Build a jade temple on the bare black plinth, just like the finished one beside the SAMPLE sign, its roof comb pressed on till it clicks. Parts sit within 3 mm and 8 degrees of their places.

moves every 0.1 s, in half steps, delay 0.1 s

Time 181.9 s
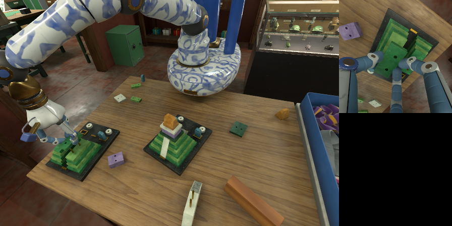C543 R409598330503600498407504536023t500468647i508510643m490509643e471512376

hold
R499508502
R498516504
R498512504
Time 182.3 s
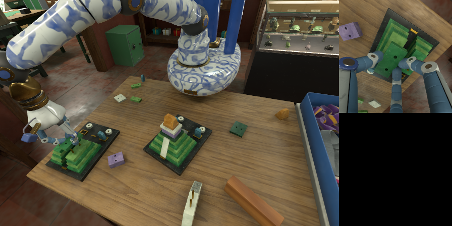C543 R409599330503600498407504536023t500468647i508510643m489509643e471512376

hold
Ri497487495
R500500500
hold
R498500499501498498500
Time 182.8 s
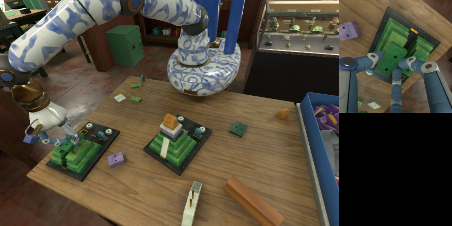C543 R408600331503600498407504536023t500468647i508509643m490509643e471513376

R498500499
R496502498502496496500
R498504499
R498506499501498498500
